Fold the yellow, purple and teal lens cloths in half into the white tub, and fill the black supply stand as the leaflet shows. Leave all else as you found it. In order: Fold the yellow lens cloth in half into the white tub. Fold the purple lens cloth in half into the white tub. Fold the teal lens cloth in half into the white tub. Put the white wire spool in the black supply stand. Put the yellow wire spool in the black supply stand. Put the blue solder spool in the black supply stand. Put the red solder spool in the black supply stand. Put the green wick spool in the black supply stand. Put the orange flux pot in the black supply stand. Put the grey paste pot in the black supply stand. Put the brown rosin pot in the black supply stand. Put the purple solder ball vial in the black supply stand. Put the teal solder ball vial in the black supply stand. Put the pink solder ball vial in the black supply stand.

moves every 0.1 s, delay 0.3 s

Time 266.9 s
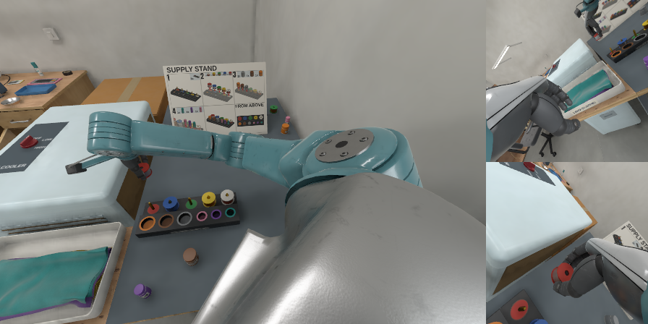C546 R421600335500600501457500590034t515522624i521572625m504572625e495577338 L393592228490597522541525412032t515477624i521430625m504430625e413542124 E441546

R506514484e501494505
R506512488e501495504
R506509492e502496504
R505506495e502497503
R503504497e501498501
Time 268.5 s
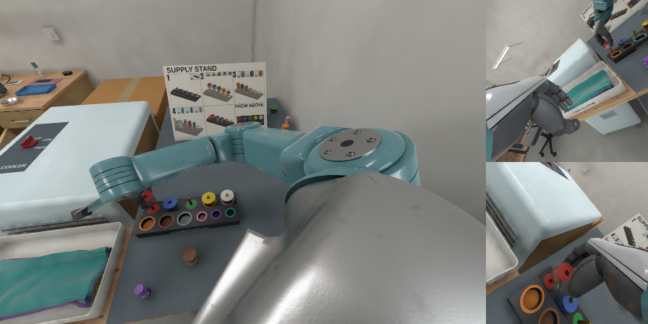C546 R425612323500600500456500590034t515522624i521572625m504572625e496574341 L393592228490597522541525412032t515477624i521430625m504430625e413542124 E441546

R500510500
R500510500
R500509500
R500507500
hold
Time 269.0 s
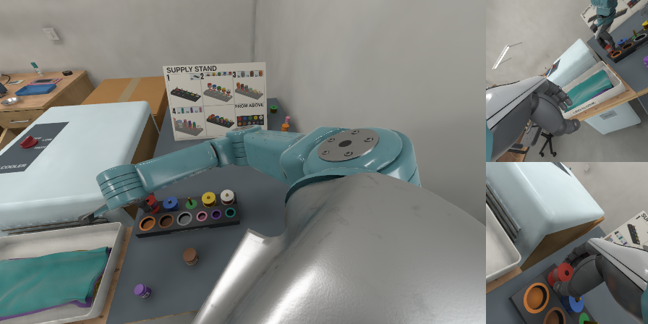C546 R425618323500600500456500590034t515522624i521572625m504572625e497576340 L393592228490597522541525412032t515477624i521430625m504430625e413542124 E441546

hold
hold
Rt500507499i500495499m500498500
Rt500501500i500499500m500499500
Rt500499500i500501500m500501500
Rt500499500i500502500m500502500
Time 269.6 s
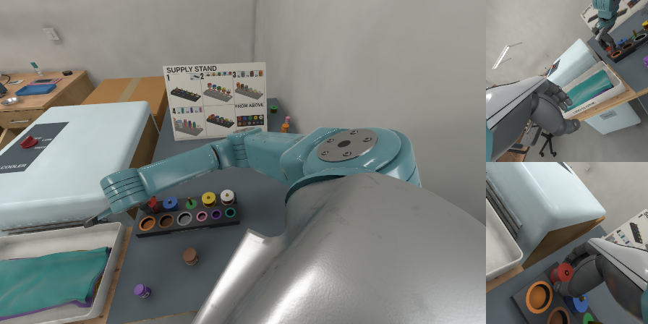C546 R425619323500600500456500590035t515522625i521572625m504572625e498577340 L393592228490597522541525412032t515477624i521430625m504430625e413542124 E441546

Rt500498500i500502500m500503500
Rt500498500i500503500m500503500
Rt500493500i500506500m500507500
Rm500505500
hold
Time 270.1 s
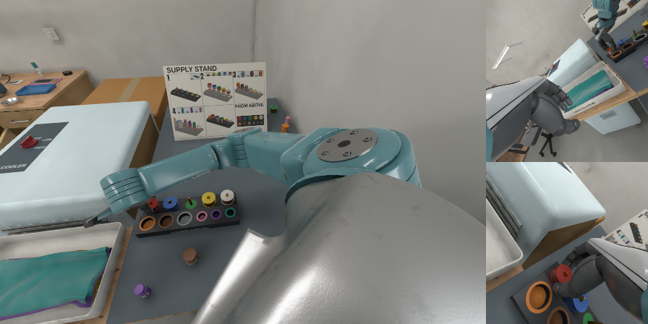C546 R425619323500600500456500590040t515519625i522575626m504575625e498576340 L393592228490597522541525412032t515477624i521430625m504430625e413542124 E441546

Rm500501500
hold
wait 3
R500495500t500497500i500504500m500504500
R501490500
R501487500m500503500
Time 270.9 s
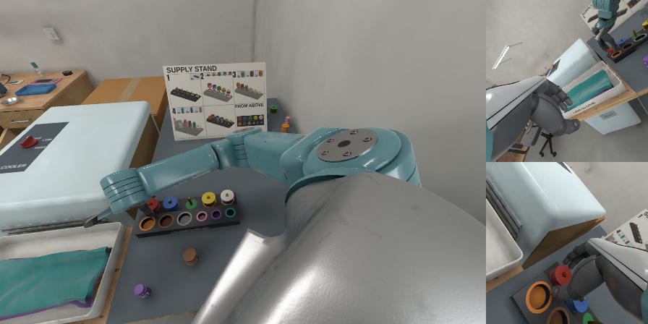C546 R425619323500600500456500590052t515513625i522580625m504580625e498576340 L393592228490597522541525412032t515477624i521430625m504430625e413542124 E441546

R501487501
R501486500
R501487500
R501489500
R501492501
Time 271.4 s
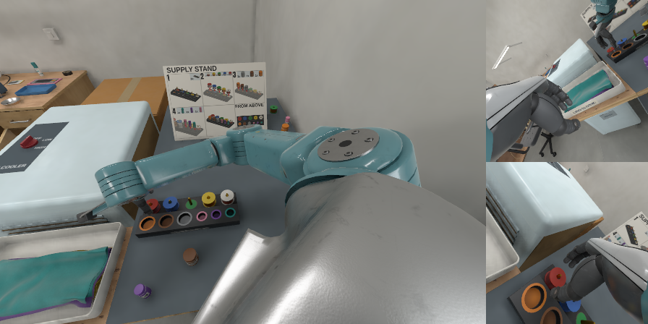C546 R426612323500600500456500590058t515511625i522583625m504583625e497574341 L393592228490597522541525412032t515477624i521430625m504430625e413542124 E441546

R500496500e498495502
R500499500
R500500500
hold
hold
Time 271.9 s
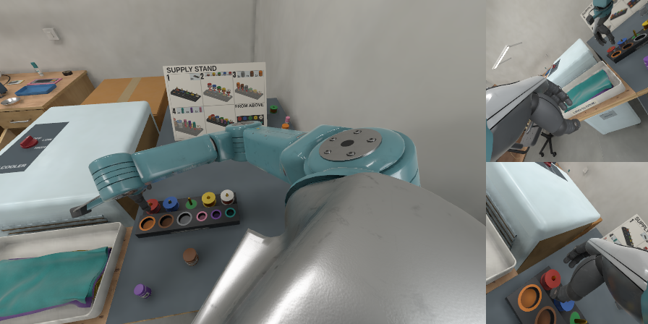C546 R426609323500600500456500590058t515511625i522583625m504583625e496572342 L393592228490597522541525412032t515477624i521430625m504430625e413542124 E441546

R499499500
R498498502500500501500
R497495504e502503499
R496493507499499501500e503505499
R496491509498499502500e504506499
R495489512498499502500e505506499
R495487516498499503500e506506499
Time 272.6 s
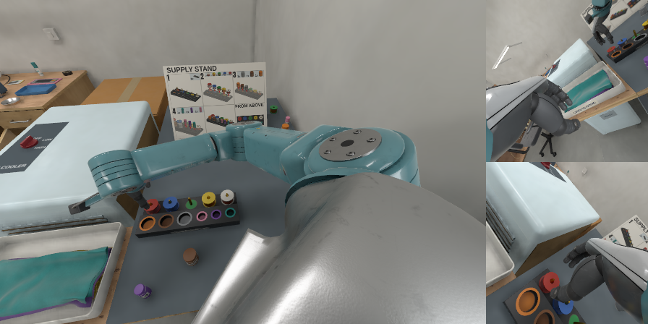C546 R425607325499600499456501590058t515511625i522583625m504583625e497573342 L393592228490597522541525412032t515477624i521430625m504430625e413542124 E441546

R495485520498499503500e507508499
R497484525499499503500e508509498
R500483530499499504500e509510498
R504483535499500504500e511510498
R508484540500501503500e512510497
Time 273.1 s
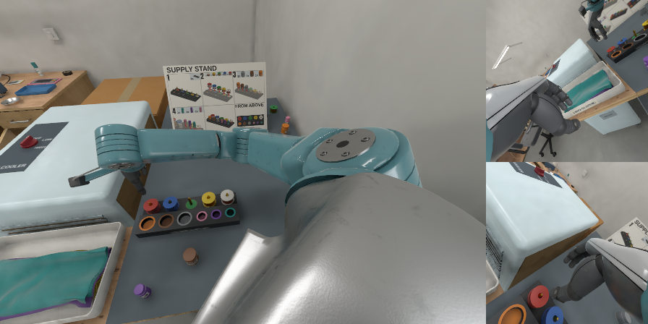C546 R422600334494600495454502589058t515511625i522583625m504583625e500577341 L393592228490597522541525412032t515477624i521430625m504430625e413542124 E441546

R513486545501501503500e513510497
R520488549501502503500e515512497
R527490552501503502500e515512497
R533492554502503501500e516511496
R541495556503504500500e517511496
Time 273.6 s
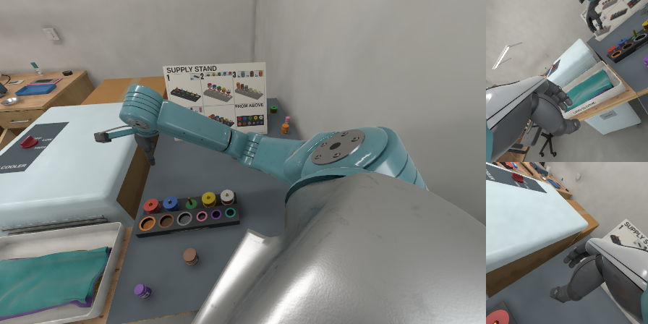C546 R429591359487599494456499590058t515511625i522584625m504583625e507582340 L393592228490597523541525412032t515477624i521430625m504430625e413542124 E441546

R549499556503505499500e519511495
R555502553504506498500e519510495
R561504550504506497500e520509495
R567507546503506495500e520509495
R570508541503507494500e519508494
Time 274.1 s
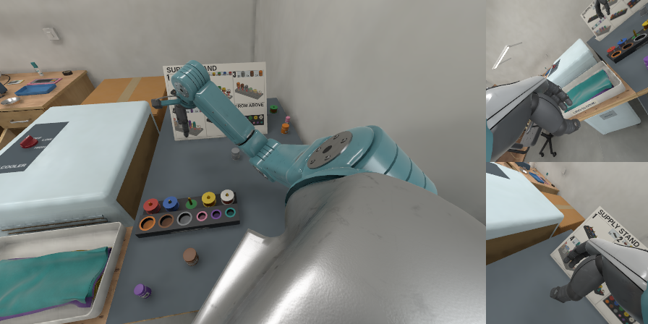C546 R451590386487599499462496592058t515511625i522584625m504583625e516588337 L393592228490597523541525412032t515477624i521430625m504430625e413542124 E441546

R572510535503507494500e519508494
R573510529502507494500e519507494
R572511523502506493500e518506494
R569510518502506493500e517505494
R565510512501506493500e516504494
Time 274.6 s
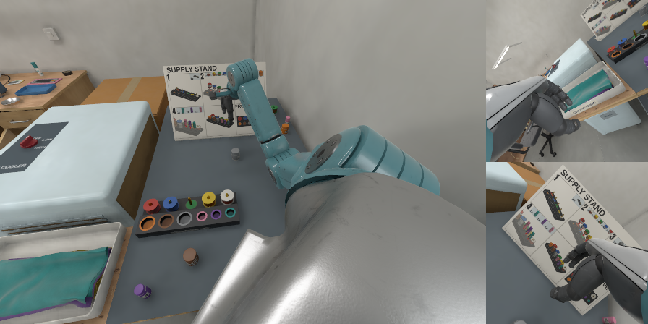C546 R492594408498600505474495596058t515511625i522584625m504583625e527592334 L393592228490597523541525412032t515477624i521430625m504430625e413542124 E441546

R560509508500505493500e514503494
R554508505500504494500e513503495
R546507502500504495500e511503495
R538505500500504495500e509502496
R530504500500503496500e507501497
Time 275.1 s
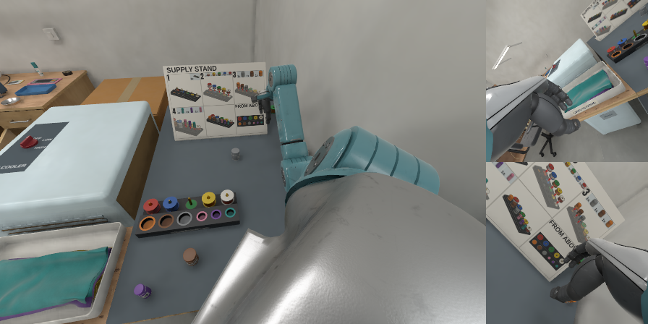C546 R523599414508600506481496598058t515511625i522584625m504583625e535595331 L393592228490597523541525412032t515477624i521430625m504430625e413542124 E441546

R521503500500502497500e505501498
R512501499
R505500499
R501500500
hold
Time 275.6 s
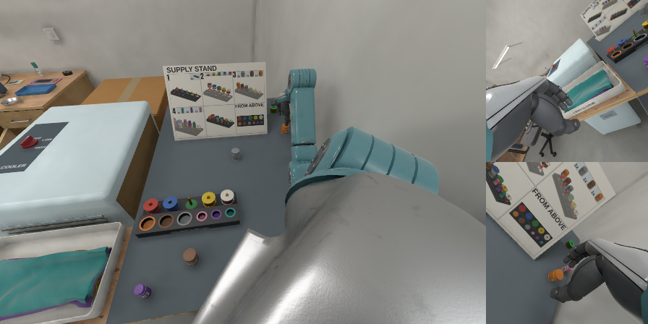C546 R538601414514599505485497599058t515511625i522584625m504583625e539595330 L393592228490597522541525412032t515477624i521430625m504430625e413542124 E441546

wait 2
B506493500
B515482500
B523471500
B526468500
B522473500
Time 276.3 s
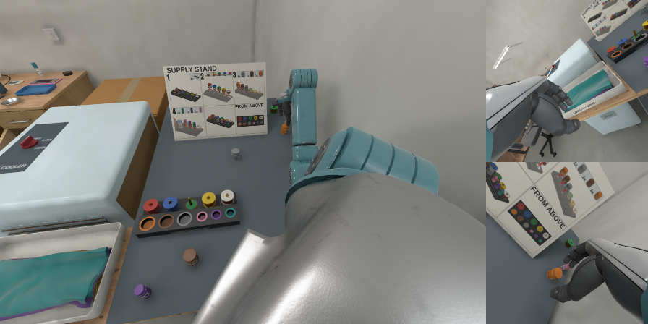C546 R538600414514599506485497599058t515511625i522584625m504583625e539595331 L393592228490597523541525412032t515477624i521430625m504430625e413542125 E441546

B512485500
hold
hold
hold
hold
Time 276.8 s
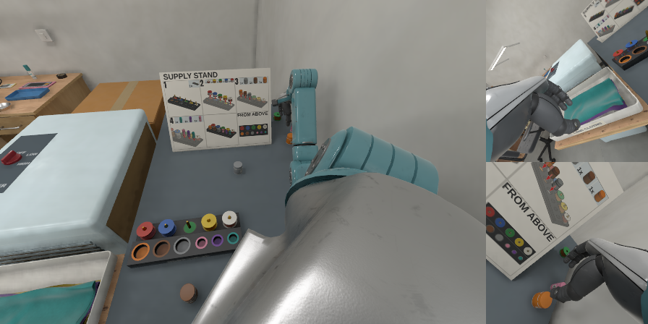C546 R538601413514599505485497599058t515511625i522584625m504583625e539595330 L393592228490597522541525412032t515477624i521430625m504430625e413542123 E441546

hold
hold
R500500500t500499500
R501501505500498499500t500494500i499506500m500506500
R502501510500496497500t500488500i499512500m500512500
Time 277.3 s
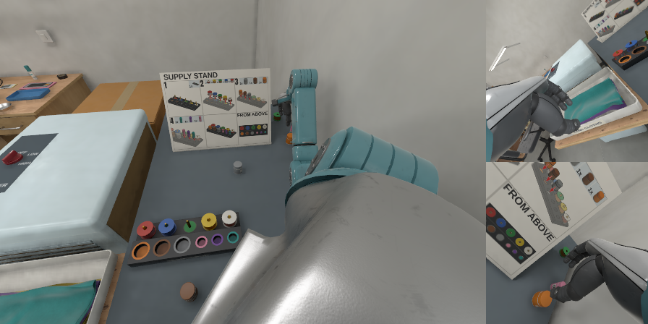C546 R538601414514599505485497599058t515511625i522584625m504583625e539595330 L393592228490597522541525412032t515477624i521430625m504430625e413542124 E441546

R502502514501494496500t500484500i500516500m500516500
R503503518501492496500t500482498i500516499m500518500
R503504519501492496500
R503505519501493496500i500505499
R502506519501494496500
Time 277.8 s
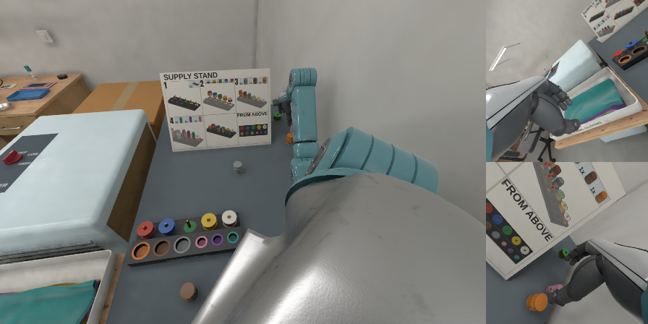C546 R539602418518598507478497598086t515497625i521598626m504597625e541592333 L393592228490597522541525412032t515477624i521430625m504430625e413542124 E441546

R502506519501494496500
R502507518501495497500
R501507518501497499500
R501508518501498499500
R501508518
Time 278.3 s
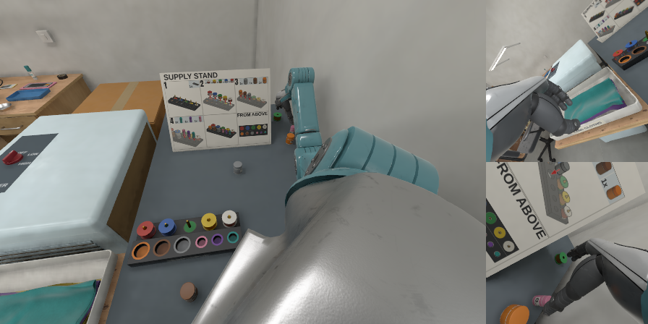C546 R540605430525596510466499594096t515488623i521606624m504606625e542587338 L393592228490597522541525412032t515477624i521430625m504430625e413542124 E441546

R501510518
R501510517
R500512516
R500512516
R499511514
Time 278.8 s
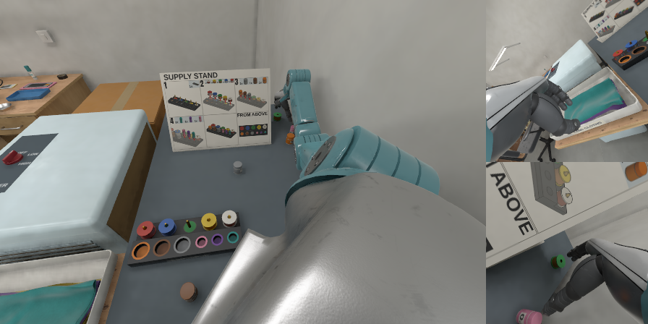C546 R541610439525596511464499593096t515488623i521606624m504606625e541580343 L393592228490597522541525412032t515477624i521430625m504430625e413542124 E441546

R499509511
R500508508
R501505506
R500503503
hold
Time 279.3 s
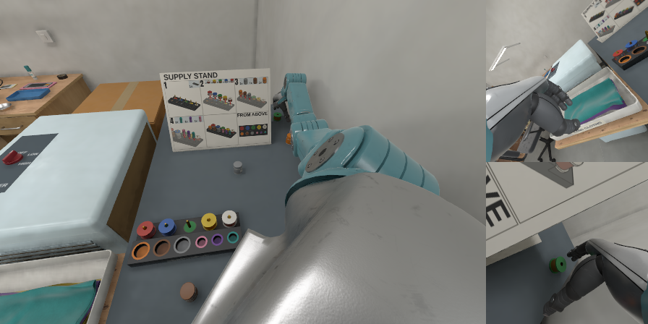C546 R541615446525596511464499593096t515488623i521606624m504606625e538573348 L393592228490597522541525412032t515477624i521430625m504430625e413542124 E441546

hold
hold
R499502503
R499504505
R500506503
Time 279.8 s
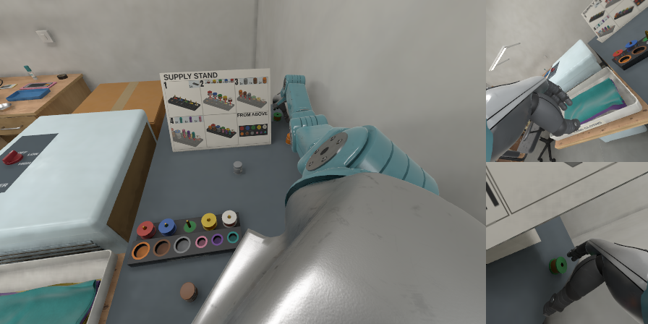C546 R541617447525596512464498593096t515488623i521606624m504606625e538573348 L393592228490597522541525412032t515477624i521430625m504430625e413542124 E441546

R500508501
R500510500
R500510500
R500509500
R500508500
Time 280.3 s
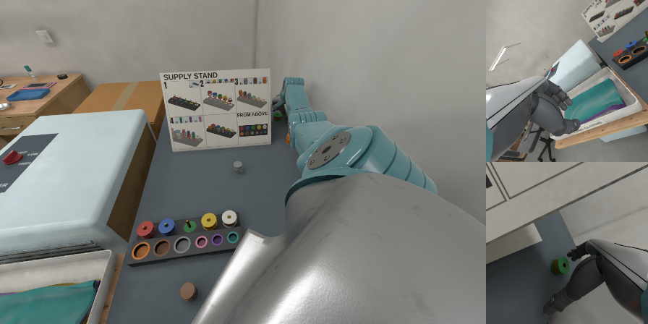C546 R541620448525596512464498593096t515488623i521606624m504606625e537570350 L393592228490597522541525412032t515477624i521430625m504430625e413542124 E441546

R500507500
R500505500
R500503500
hold
hold
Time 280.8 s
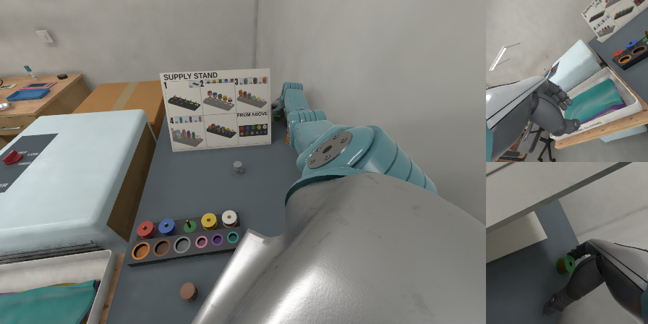C546 R541624448525596512464498593096t515488623i521606624m504606625e536570350 L393592228490597522541525412032t515477624i521430625m504430625e413542124 E441546

hold
hold
R500500498499503502500t500508502i500497501m500497500
R500500495499505503500t500513501i500492501m500491500
R500500494499506504500t500516501i500501500m500488500
R501500494498507504500t500512500i500503499m500488500
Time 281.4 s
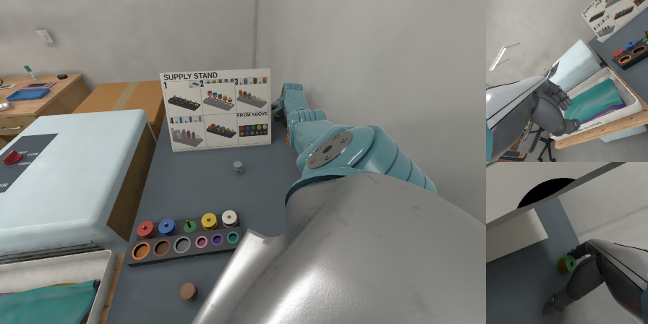C546 R540624448524597510467498594096t515491624i521605625m504605625e536570350 L393592228490597522541525412032t515477624i521430625m504430625e413542124 E441546

R500500494498507504500t500504500m500488500
R499499494499506504500t500502500i500498501m500501500
R500499494499506504500t500506500i500495501m501500500
R500500493499506504500t500512500i500492502m500499500
R499500493499506504500t501516499i500489502m500495500
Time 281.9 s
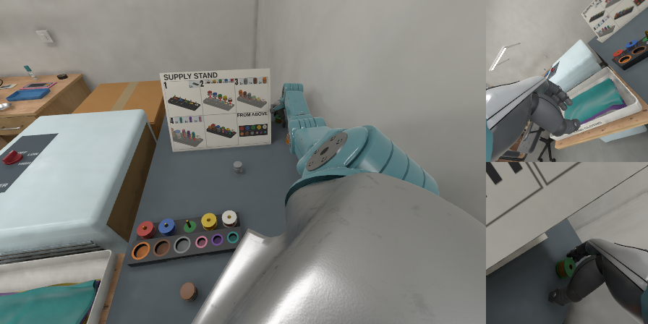C546 R540624444518598506477498597078t515504624i521603625m504590625e537575347 L393592228490597522541525412032t515477624i521430625m504430625e413542124 E441546

R499500494499506504500t501514499i500490501m500494500
R499500494499506504500t500510499i500491500m500494500
R499500493499506504500i500493499m500493499
R499500494499506504500t499486501i500498499m500498500
R498500494499506504500i500498499
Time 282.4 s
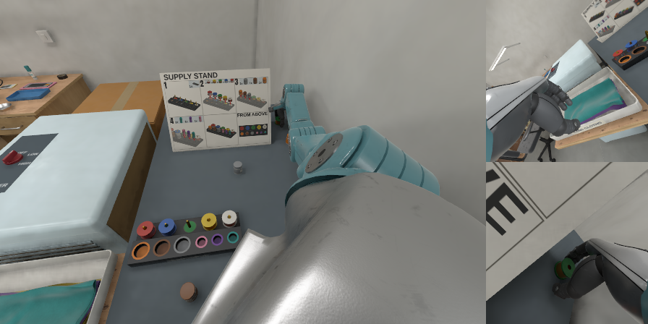C546 R540624440511599502489499599050t516523624i521588627m504587625e538579344 L393592228490597522541525412032t515477624i521430625m504430625e413542124 E441546

R498500494499507504500
R498500493500507504500
R498500493500506504500
R498500494499505504500
R499500497499503503500
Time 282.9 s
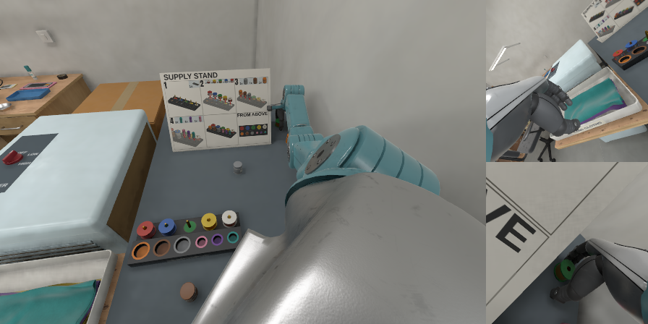C546 R538624437503600501501499600062t515508625i521585626m504586625e537584341 L393592228490597522541525412032t515477624i521430625m504430625e413542124 E441546

R499500499
hold
hold
R502500503t500503500i500499500m500497500
R503500505t500508500i500493500m500492500
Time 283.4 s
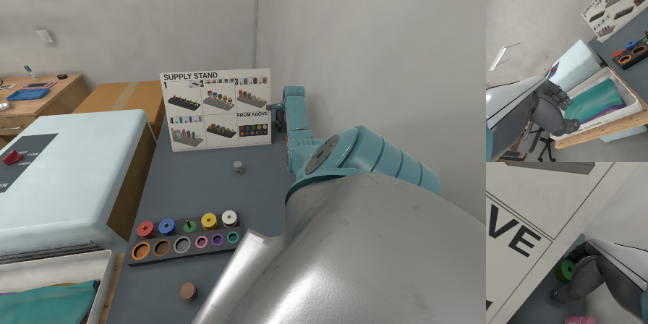C546 R538624436500600500505500600062t515508625i521585626m504586625e536585340 L393592228490597522541525412032t515477624i521430625m504430625e413542124 E441546

R503500506t500512500i500490500m500488500
R502500505t500511500i500489500m500488500
Rt500510500i500488500m500489500
Rt500503500i500494500m500495500
Rt500499500i500498500m500500499
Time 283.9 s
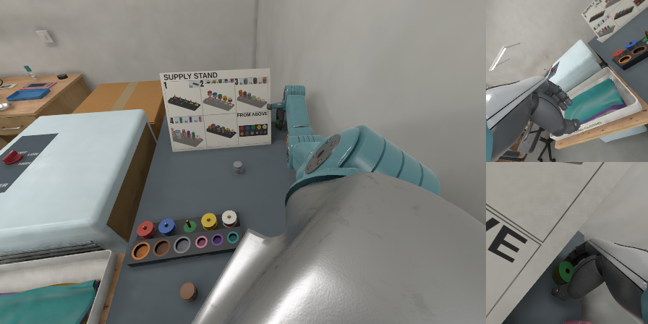C546 R539624438500600500505500600039t515520625i521575626m504573625e537582342 L393592228490597522541525412032t515477624i521430625m504430625e413542124 E441546

Rt501506499i500497499m500499499
Rt501512497i500493498m500498499
Rt501515497i500491498m500496499
Rm500496499
Rt501514497i499489498m500493499
hold
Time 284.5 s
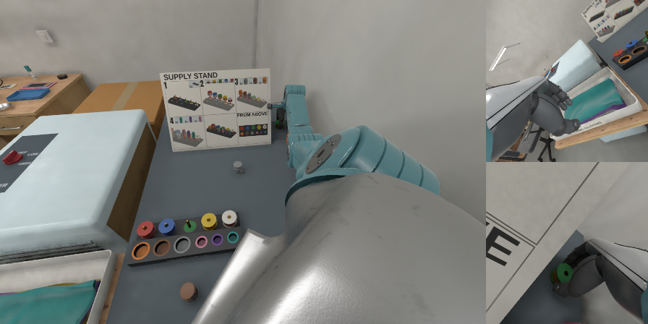C546 R539624438500600500505500600035t515521624i521572626m504571625e537582342 L393592228490597522541525412032t515477624i521430625m504430625e413542124 E441546

hold
hold
hold
hold
R500495499
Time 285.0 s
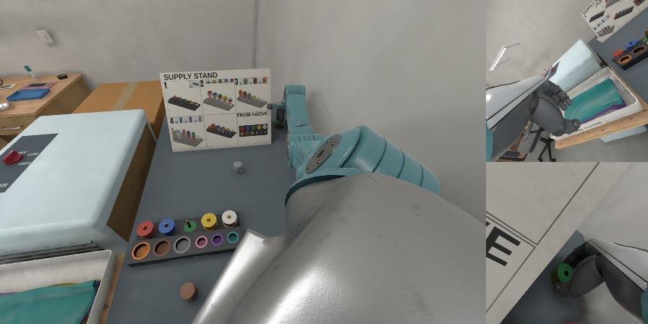C546 R539624438500600500505500600034t515521624i521571626m504570625e537582342 L393592228490597522541525412032t515477624i521430625m504430625e413542124 E441546

R499488498
R498483496
R498480493
R497481488
R496483485
R496487482
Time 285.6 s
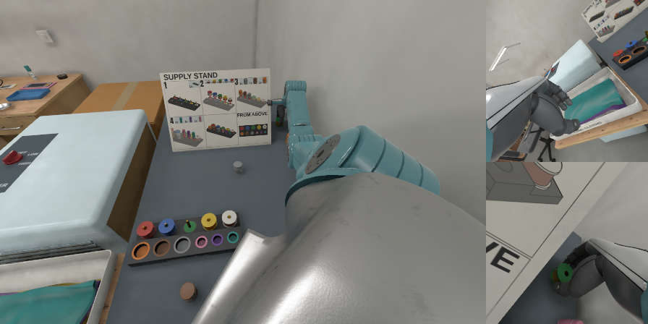C546 R538618436500600500505500600034t515521624i521571626m504570625e537583342 L393592228490597522541525412032t515477624i521430625m504430625e413542124 E441546

R496489481
R497491479
R497491479500501500500
R497493478500502500500
R498494478499502500500
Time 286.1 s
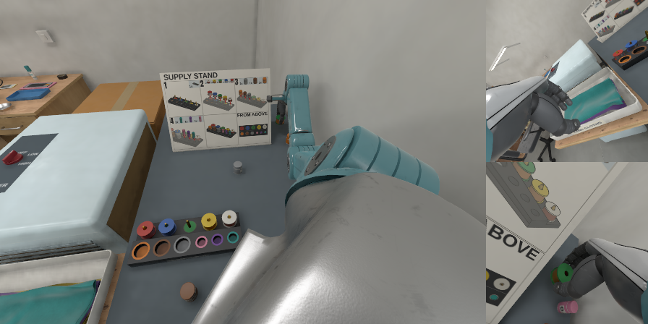C546 R536610425500600500505500600034t515521624i521571626m504570625e537590336 L393592228490597522541525412032t515477624i521430625m504430625e413542124 E441546

R499495481499502500500
R499496484499502500500
R500498487499502500500
R500499491
R500500495500501500500
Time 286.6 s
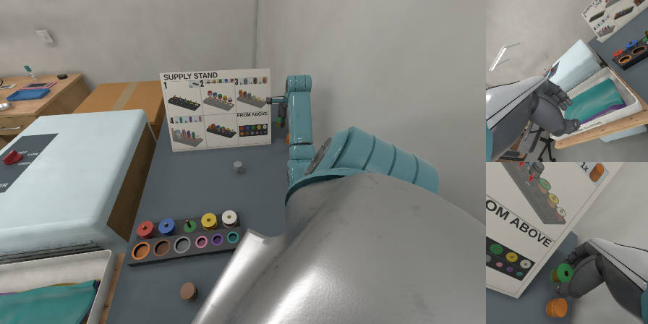C546 R535607415500600500509500600034t515521624i521571626m504570625e537596330 L393592228490597522541525412032t515477624i521430625m504430625e413542124 E441546

hold
hold
hold
B497504500
B489513500
B480525500
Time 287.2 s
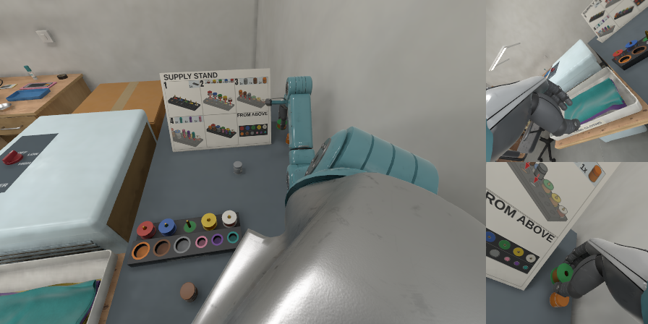C546 R535607413500600500510500599034t515521624i521571626m504570625e537597328 L393592228490597522541525412032t515477624i521430625m504430625e413542124 E441546

B473533500
B472535500
B476530501
B484520500
hold
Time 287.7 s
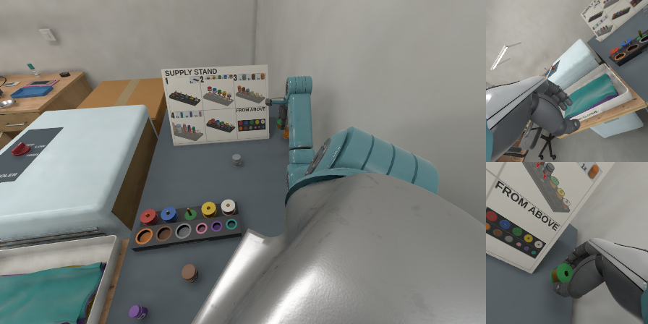C546 R535607414500600500510500599034t515521624i521571626m504570625e537597329 L393592228490597523541525412032t515477624i521430625m504430625e413542124 E441546

Rt500515497i500491498m501494498
hold
hold
hold
hold
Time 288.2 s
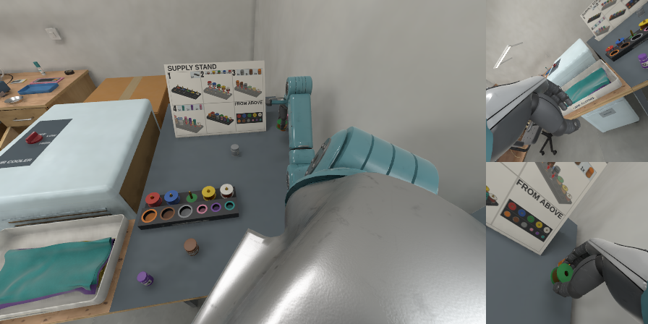C546 R535608413500600500510500599034t515521624i521571626m504570625e537597328 L393592228490597522541525412032t515477624i521430625m504430625e413542123 E441546

hold
hold
R497498500
R492496501500499500500
R485492502500498500500e499496505
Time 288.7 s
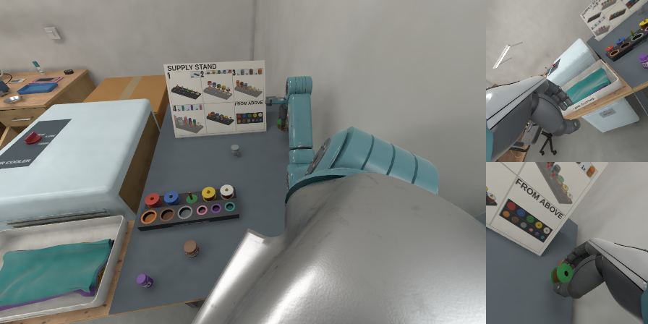C546 R535607413500600500510500599034t515521624i521571626m505570625e537597328 L393592228490597522541525412032t515477624i521430625m504430625e413542124 E441546

R477488502500498500500e499494507
R470485502500497500500e497492510
R464482502500496500500e495491512
R458481499500495500500e493489513
R452478497500495501500e491487514
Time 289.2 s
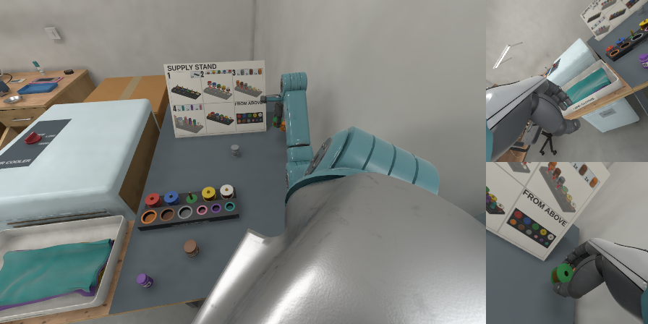C546 R526602414500600500507500600034t515521624i521571626m505570625e536595331 L393592228490597522541525412032t515477624i521430625m504430625e413542124 E441546

R447477493500494501500e490486514
R444478488500493500500e489486514
R441479483500492501500e487485514
R439480477500492501500e485485513
R437482471500491501500e483485511
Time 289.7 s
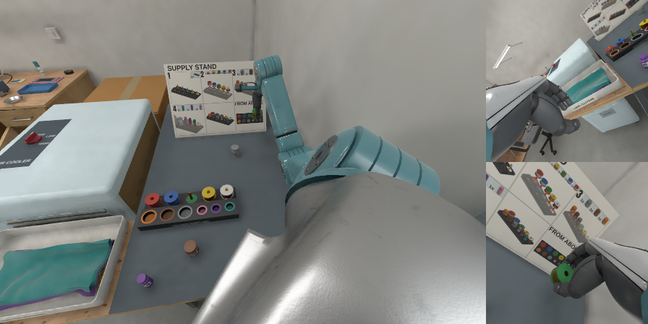C546 R503592412500600500498500600034t515521624i522571626m505570625e531588339 L393592228490597522541525412032t515477624i521430625m504430625e413542124 E441546

R437486463500490501500e482487509
R438491456499490501500t502515497m500494497e482489507
R442497449499489501500e483491505
R447504442500489501500e487494503
R455512436500490501500e491496502
